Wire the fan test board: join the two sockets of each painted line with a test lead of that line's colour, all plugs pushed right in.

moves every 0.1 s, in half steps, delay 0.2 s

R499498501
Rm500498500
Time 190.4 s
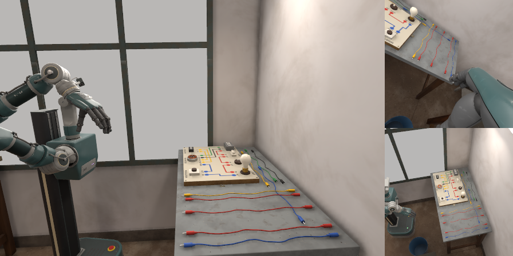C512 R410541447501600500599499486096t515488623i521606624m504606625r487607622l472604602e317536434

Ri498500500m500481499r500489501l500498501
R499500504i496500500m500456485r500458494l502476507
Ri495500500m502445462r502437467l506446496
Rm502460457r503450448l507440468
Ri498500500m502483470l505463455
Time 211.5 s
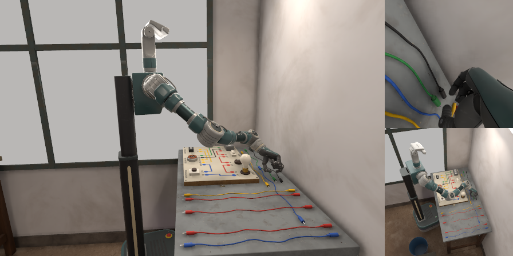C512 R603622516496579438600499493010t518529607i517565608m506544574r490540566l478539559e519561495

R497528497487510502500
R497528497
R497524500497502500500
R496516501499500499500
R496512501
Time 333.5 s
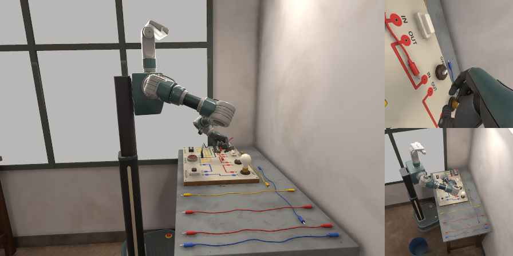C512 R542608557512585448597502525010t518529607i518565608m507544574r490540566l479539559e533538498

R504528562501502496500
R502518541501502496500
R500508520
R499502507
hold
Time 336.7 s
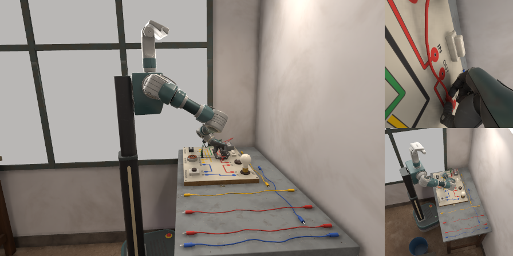C512 R544624573506579439600500510001t518535606i519559607m507544570r490540562l479539556e529552525

R501476499504500501500t502518489i503482489m500500497l500500498
R506466500511498503500t502515492i503486492m500500497r500501497l500501498
R511458503523498505500t500510495i502491495m500500497l500501498
R520456503535500507500t500509496m500500497l500501498
R530458504548506505500m500501498r499501499
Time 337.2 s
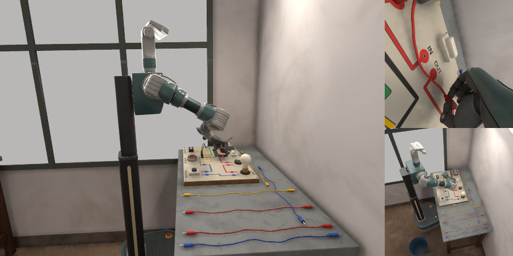C512 R545619574505582443599502511000t518535606i518557608m507544565r490541558l479540553e531549523

R540458505558512501500l500501499e501476412
R544456509562518496500e496482418
R544456515562524491500t501510495i501490494r500502499e489494431
R536458521561530486500t501509496i501491495e482508447
R526458525559532485500e480514458
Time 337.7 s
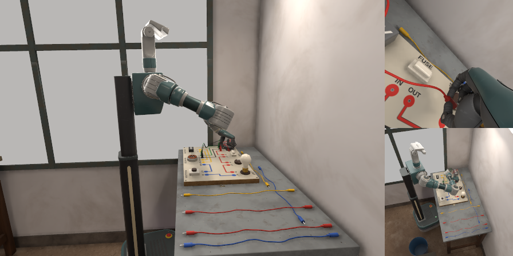C512 R555608577501599487600499501001t517535606i519558608m507545563r490542556l478542551e532543503

R500466528561530486500t501510495i502490494e474526466
R476474530561528486500t501509495i502491494e468538472
R448488525561528486500t501510495i502490494e459552477
R431500522558526486500e452560481
R430518515551522488500e449560487
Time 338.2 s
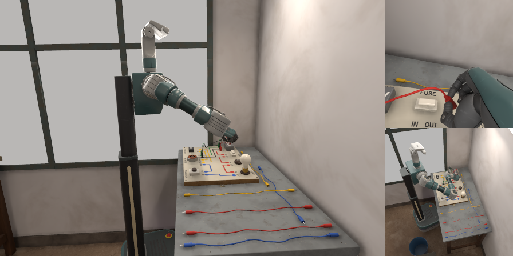C512 R557599585517591538596494471001t517535606i518558608m507545563r490543556l478542551e526548492

R439530511539518491500e452554489
R458538506525510494500t501509495e463540495
R477536503514506497500t501509496e475524498
R490528502e487512499
R496518501
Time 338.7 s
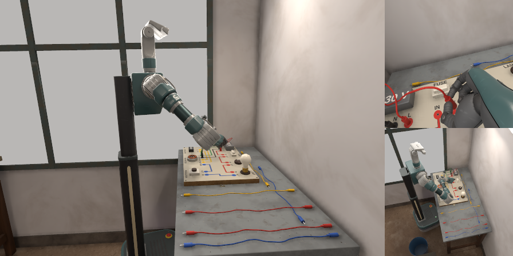C512 R543604589532571563590499456001t517535606i518557608m507545563r490543556l478542551e514562489

hold
hold
hold
R503502508503500497500
R509506520508500494500
R515512534515500493500
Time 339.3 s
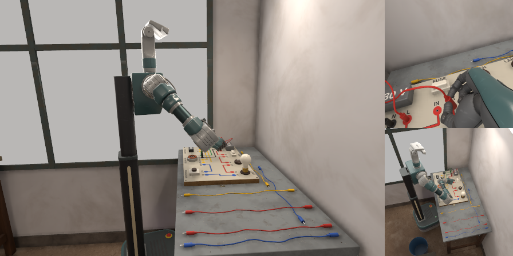C512 R543608589532570564589500455001t517535606i518557608m507545563r490543556l478542551e513564489

R519516544520500491500e473534522
R519522544517500491500e461542523
R515524537511500494500e461540523
R510518524507500496500t502512494i503488492e472528517
R506514511t502514492i503486490e482518510
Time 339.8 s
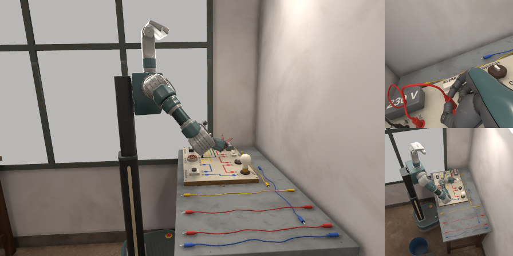C512 R547611598536559572589500455001t517535606i518557608m507545563r490543556l478542551e508571494

R501508504t501510495i502490493
Rt501509496i502491495
hold
hold
hold
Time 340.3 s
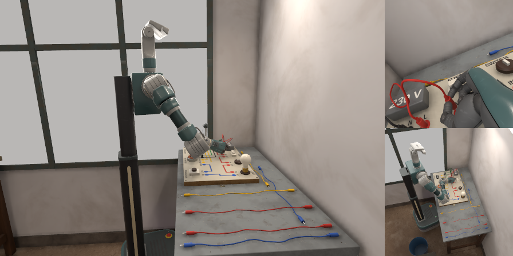C512 R549614601537556574589500455001t518535606i518557608m507545563r490543556l478542551e504575497

hold
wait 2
R496506501
R494512500500502500500e482512502
R496514501t501508496e476516502
R499508501e482512502
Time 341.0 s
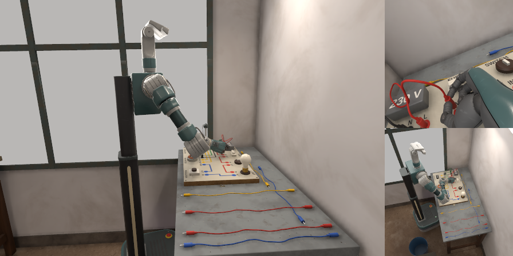C512 R549615601537556574589500455001t518535606i519557608m507545563r490543556l478542551e503575497

R501506501t501507497i501492495e490506502
R501506501
R500506503
R499504501
hold
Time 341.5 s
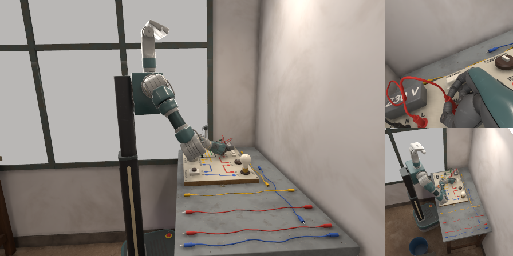C512 R549617601538556573589500454001t518535606i518557608m507545563r490543556l478542551e499578497

hold
hold
R496500499487500504500
R496500496475498512500
R494500497469498515500t501509496i502490494
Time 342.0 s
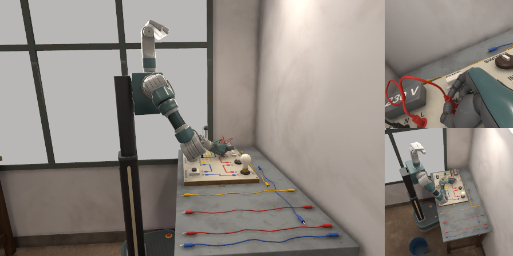C512 R549618601538556573589500454001t518535606i518557608m507545563r490543556l478542551e499578498

R493500496469500515500t501508496i502492495
R494500497469500515500e526490522
R496500499471500516500t500510495i502490494
R497500500471500516500t500509495i501491494
R499500501469500515500t500508496i501492495
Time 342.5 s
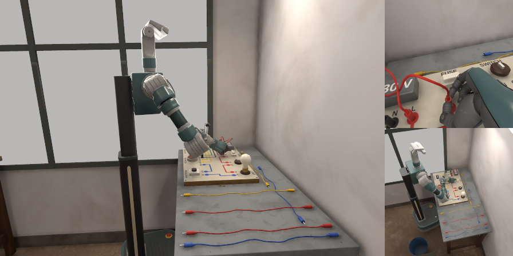C512 R548619599530577557589499455002t519534607i519558608m507545563r490543556l478542551e504576501

R497500503469500515500t500510495i502490494
R497500503472500515500t500509496i502491495
R497500503482500510500t500510495i502490494
Rt500512494i502489493
R497500500t500513493i502487492
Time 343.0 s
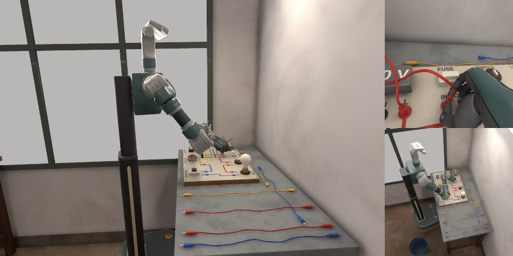C512 R548619598518592535589500455002t519535606i519558607m507545563r490543556l478542551e509574510

Rt500515492i503485491
Rt501519488i503482487
R499504501t501517490i501483489
R497508500t502519489i503482488
R496510499t502521487i503480486
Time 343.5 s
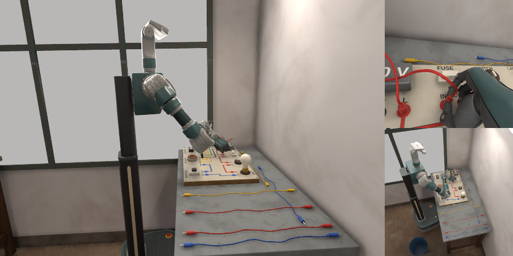C512 R548619598516594532589500455001t518535606i520558607m507545563r490543556l478542551e510574512

R496514499t503523485i505478484
R496514501e501498501
R496512501
R496512501i505478484
hold
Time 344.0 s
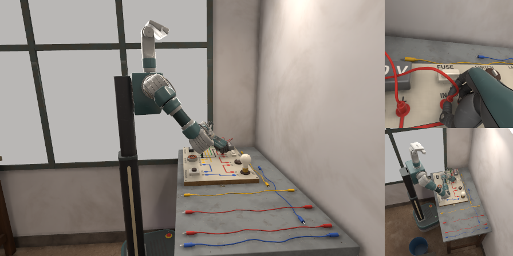C512 R548621598516593532589500455001t519535606i518558607m507545563r490543556l478542551e510574512

hold
R497504500t500513493i502488493
R497500500t500500501i500499500
Rt500499500i500501500
R497498503497502500500t500498500i500502500
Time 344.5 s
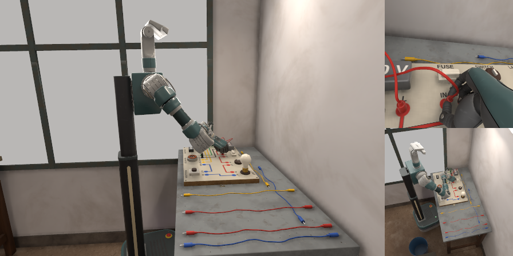C512 R548621598516593532589500455001t519535606i519558607m507545563r490543556l478542551e510573512

R499492501489502506500t500497500i500502500
R500486506479500510500t500496501i499503500
R500482506473500513500t500497500i499504500m500500501
R499484504473502513500t499498499m500499505r500499502l500499501
R499490501483502509500i500502500m500498507r500498506l501498506
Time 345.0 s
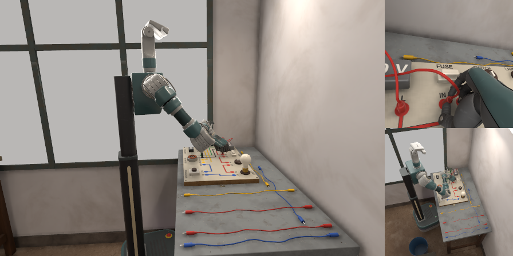C512 R548620598512596524589500455006t520531607i518560607m507545563r490543556l478542551e511573515

R499494501t499499500i500501500m500498508r500498504l500498504
Rt499500500m499500506r500498506l501498504
Rr500499505l501499503
Rt499500500m500501502
Rt499502500i500497500m500500502l500501503
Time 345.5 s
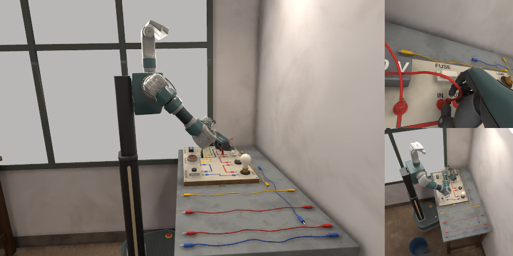C512 R547618598506599512589500454009t518530606i518564607m506543572r490541561l478539555e513571521

Rt499505500i500495500r500500501
R496502501t500504500l500500501
Rt500503500i500495500
Ri500495500
Rt500502500i500495500
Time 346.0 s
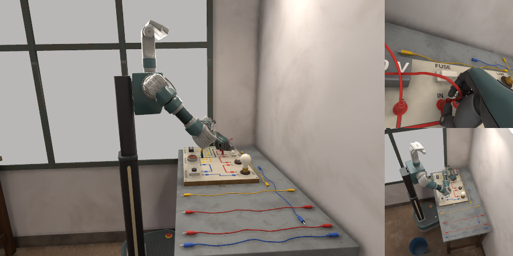C512 R547618598506599512589500454003t517533606i518561608m506543574r490540566l479539559e513571521

Rt500501500i500500499
Rt502507496i502492495m500500499r500500499l500500499
Rt503516490i504484489m500500497r500500497l501500498
Rt503522484i505478484l501500497
Rt503523484m500500497r500500497
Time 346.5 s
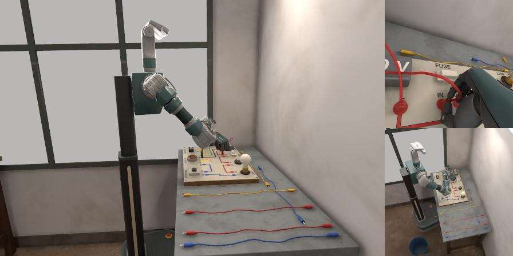C512 R547618598506599512589500454001t517535606i519558608m506543574r490540566l479539559e513571521

Rt503524483i505477484m500500497r500500497l501500497
Rm500500497r500500497
Rm500500497r500500497l500501498
Rm500500497r500501497l500500498
hold
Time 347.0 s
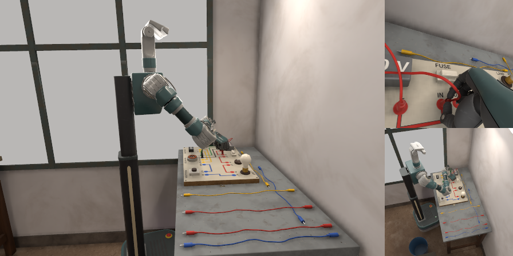C512 R547618598506599512589500454000t518535607i519557608m506543569r490540561l479539555e513571521

R499504501499498499500m500500497r500501498l500501498
R499508501
R499512501
R499516501m500501498r499501499l500501499
R499518501
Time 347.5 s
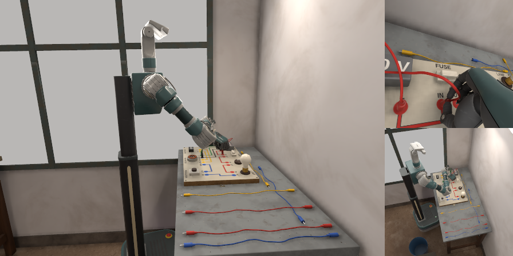C512 R547618598507599512589499455000t518535607i519557608m506543565r491541557l479540552e513571521

R497520500
R496524499m500501500r500502499l500501500
R496526499
hold
hold
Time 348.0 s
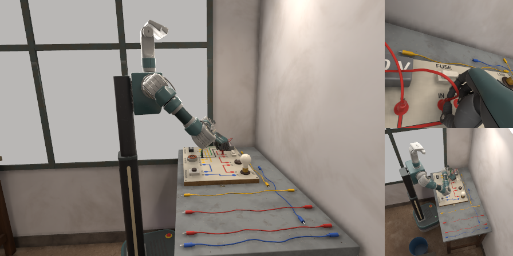C512 R548618598507599513589499455001t518535606i519557608m506545563r490542556l478541551e513571521

hold
hold
R496508501t501513493i502487493e504496499
R499500501t500499500i500499500
R499498501i500501500
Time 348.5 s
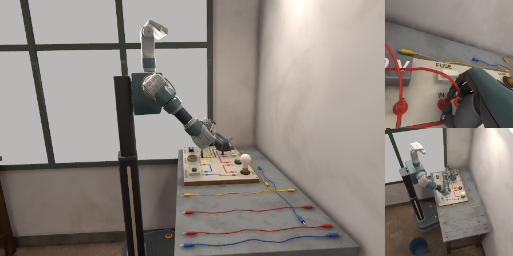C512 R548619597507599512589499454001t518535606i519557608m506545563r490543556l478542551e513571521

R497498500t500498500i499502500
R493494496t500497500i499503500
R491486489500500500500t500495501i499506500m500499503r500499502l500499501
R494474483t500497500i499506500m500499506r500498505l501498505
R500464477500496503500m500498507r500499504l500499503
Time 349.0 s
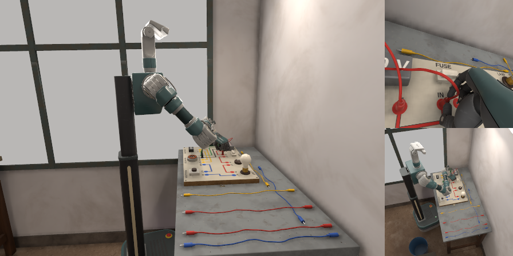C512 R547618597507599512589500455005t518532606i519559608m506545563r490543556l478542551e514571521

R516456469497488506500m500499507r500497504l501498503
R538454458496480510500m500500505r500498504l501498503
R564456445496472513500e539450432
R582462435495464514500r500500502
R591470424495458511500m500500501r500500502l500500502
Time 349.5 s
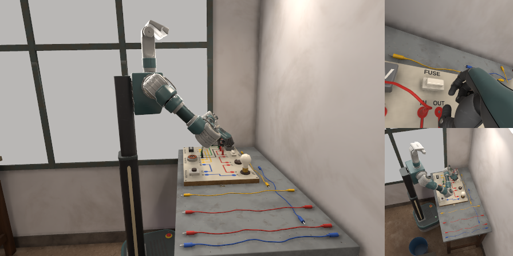C512 R552608588500599511593504464009t518529606i518564608m506543573r490540563l479539557e517567512

R588478415494456509500
R582484404493458504500
R578488400493460499500r500501501l500501501e496446415
R571494396491460494500e489450420
R563498392487462490500e483454425
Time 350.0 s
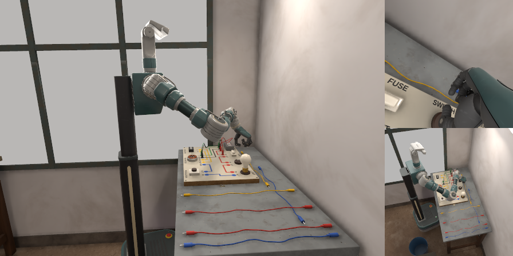C512 R575602566489599503599511500009t518529606i518564608m506543574r490540565l479538559e523552490

R555504389484464488500
R549506386481466485500
R541514383479468482500
R528520382476470479500
R512532384470472479500
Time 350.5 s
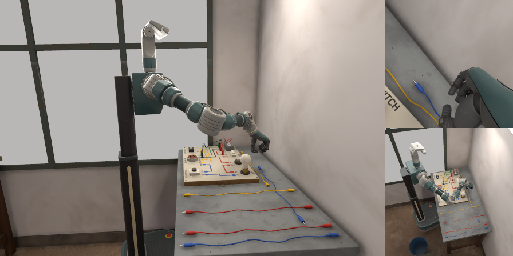C512 R592602535501599488595503531009t518529606i518564608m506543574r490541566l478539560e518541471

R498538390466476478500
R483542405466480481500
R476540424469482484500
R475534448476488488500
R478524468484494490500
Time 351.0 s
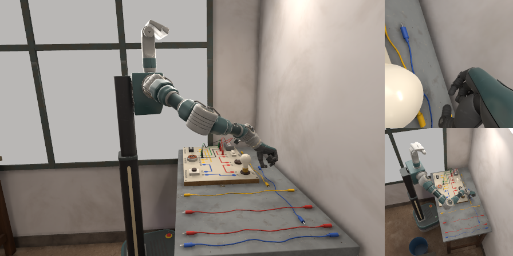C512 R594611506523590463585499552009t518529606i518564608m506543574r490541566l478539560e508537458

R487512487491496494500e494496494
R494502497
hold
hold
R497508500t499498500i499502499
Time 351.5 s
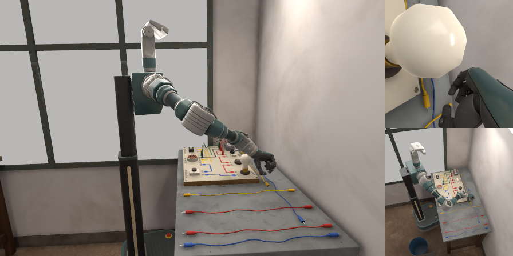C512 R591615500530584456582500557009t518529606i518564608m506543574r490541566l478539560e504536455

R497520500
R499534501500498500500t500498500
R499542501
R496544501501498501500
R496538501
R499530501500498500500
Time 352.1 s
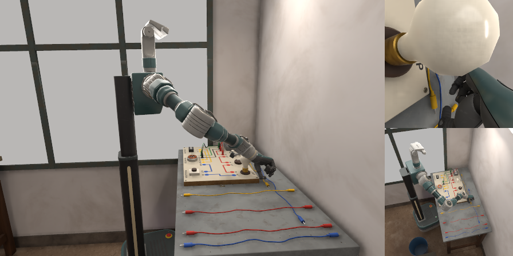C512 R591622499530584456582501557013t517527606i517566607m506543574r490541566l478539560e505539457

R499524501
R499518501
R499512501
R497506500
hold
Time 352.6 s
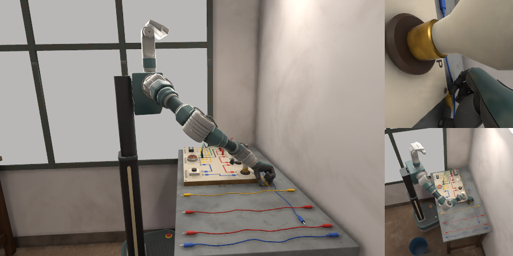C512 R591630499530585457581501558013t517527606i517566607m506543574r490541566l478539560e505544459

R497506500500500500500t500500501i500501501
hold
R496504501t500502501i500499502
R497502500t500505501i500496501
R497500500500498500500
Ri501495500
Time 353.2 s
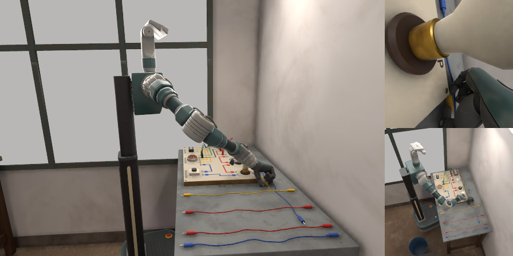C512 R591630499531585457581500558011t517528606i517566607m506543574r490541566l478539560e505544459

Ri501495500
Rt501501500i501495500
Rt501502499i501495500
Rt501503499i500501500
Rt501501499i500498499m500500499l500500499
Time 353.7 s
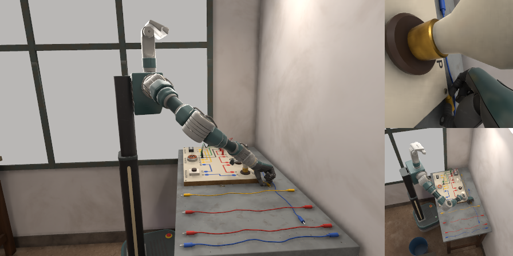C512 R591630500531585458581500559004t517532607i518560608m506543574r490541566l478539560e505544459

Rt501504497i501495497m500500497r500500497l501500497
Rt501506496i502491496
Ri501493497m500500497r500500497l501501497
Rt501508497i501493498m500500497r500500497l501500497
Rt501510496i501491497m500500497r500500497l500500498
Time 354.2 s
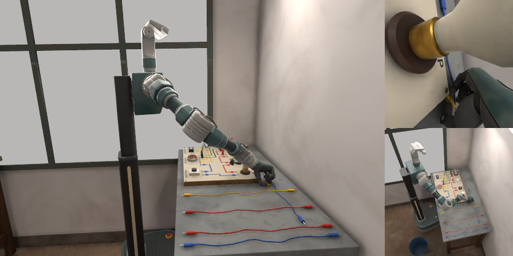C512 R591630499531585458581500559001t518534605i519558606m506543571r490540563l479539557e504544459

R497494500t502517491i503485492m500500497r500500497l500500498
R497486500t503519488i503483489m500500497r500500497l500500498
R499468501500502500500t503519488i504483489m500500497l500501498
R501448504500506500500t502515492i503486493m500500497r500501497l500501498
R506424508501510501500t502511495i502490496m500500497l500501498
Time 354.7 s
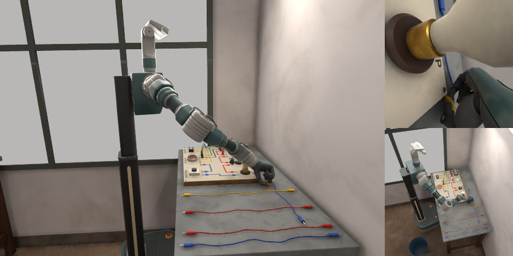C512 R591629499531585457581500559001t517534606i518557607m506544567r490540559l479540553e504543459

R513404513503514503500i502491496m500501498
R517388517506516503500i502491495r499501499l500501499e515458493
R519378521507518504500m500501499e520458497
R519372524509518506500e520462500
R519372527511516505500r500502499e520466503
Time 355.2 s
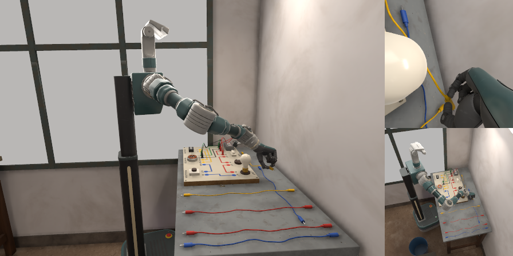C512 R594606502525587457587499549001t517534607i519557608m506544563r490542556l478541551e506535456

R517370528514512505500
R513370530516510504500
R510374532517506503500
R505378535518502504500
R499384538520498503500
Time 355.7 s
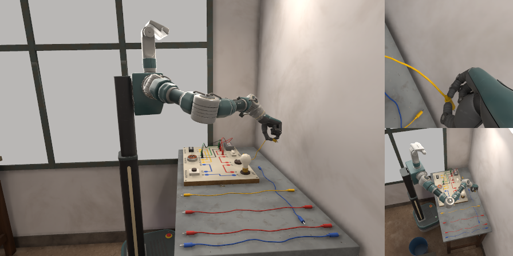C512 R599572510516593466592498538001t517534607i519557608m506545562r490543555l478542551e511526456

R492390540520496503500
R481400543521494504500
R472410546523492505500e509472503
R461422552520488508500e509478506
R450432552520486511500e506482503
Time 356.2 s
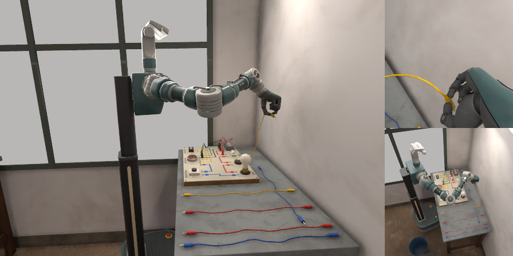C512 R597544521514598484591494540001t517534607i519557608m506545562r490543555l478542551e515520459

R439448555519484515500e504488501
R430460552519484518500t502511494i501490494e504496504
R423468554516482521500t502514492i502488492e504498504
R417478554514482522500t503516491i503486491
R413484549513480524500t503518489i504485490
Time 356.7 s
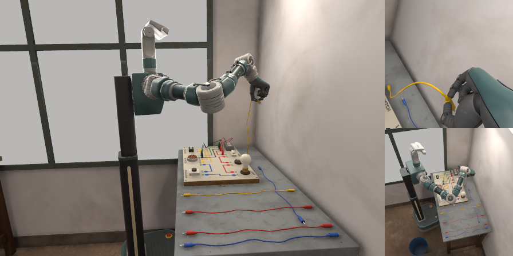C512 R582529535502600503586496551002t517534607i518557608m506545562r490543555l478542551e517516460

R412486548513480524500t503520487i504483488
R410488547512480525500t503522486i504481487
R409490545510478524500
R409490545510478524500
R407492544510478524500i504481486
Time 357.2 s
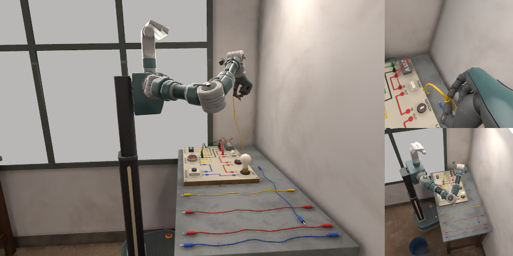C512 R559526548480597513575507566001t517534607i519557608m506545562r490543555l478542551e518516461

R407494544512478525500
R409496545512480525500
R410500547510480527500e509508511
R412504548509480525500e513512518
R413512552510480524500
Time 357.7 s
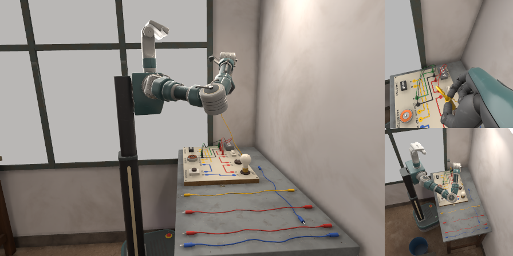C512 R535524560457589516559514580001t517534607i519557608m506545562r490543555l478542551e520518463

R417522554510484524500t504520487i504482488
R426532556509488522500t503518489i503484489
R436544558506490520500t503516490i503486491
R451558562506496517500t502511494i502490494m500501499
R467570563507504513500t502510494i501491494
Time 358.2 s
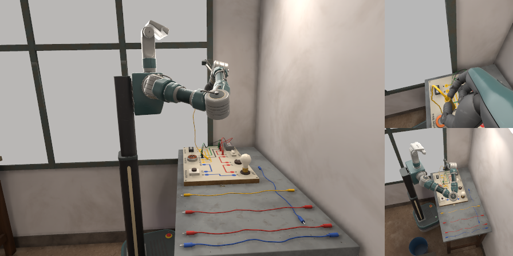C512 R515528572438577515544518588001t517534607i519557608m506545562r490543555l478542551e524524470

R485582561506510506500t502511494i502490494
R502592558504518501500t502514492i502488493m500500501
R519600558503524497500t502516490i503486491
R529606556503530494500t503517489i501485489
R539608555503534491500t504519489i501483488
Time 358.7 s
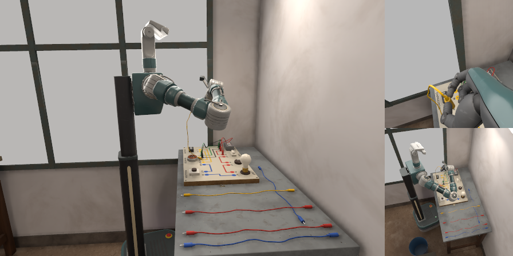C512 R509550589433570523548517586001t517535606i522557608m506546562r490543555l478542551e525537478

R543608553504536490500t504521487i503481486
R545608552505538486500
R539606552507538484500t503522486
R523600551510534487500
R504596551513528493500
